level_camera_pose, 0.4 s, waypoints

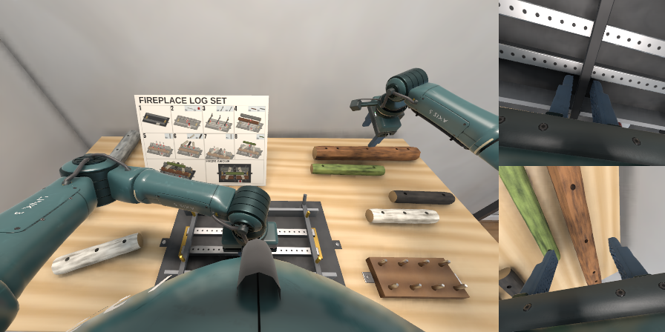R 407 376 517, 17 92 35, 1 -35 93, 72. L 1 481 164, 0 100 0, 100 0 0, 26. Base. Head 2 46. Camera 528, 0 72 70, 100 0 0
R602594379517592535501465593072 L500620291500600500600500500026 B500500500 E500500

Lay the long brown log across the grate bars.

R608608384517592535501464593072 L490606298497600502600503499071
